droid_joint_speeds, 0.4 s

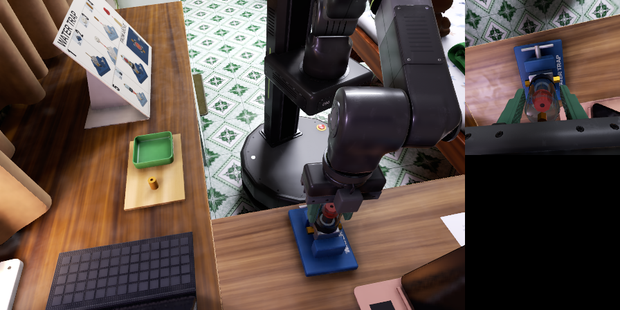R joints 33 51 56 0 73 -9, 553 -402 857, 0 0 -100, 41 91 0, 52. Torso joints 347. Camera 730 -655 1335, -61 26 -75, 45 89 -6

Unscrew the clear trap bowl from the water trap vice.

[0.00, 0.00, 0.00, 0.00, 0.00, 2.09, 0.53, 0.000]
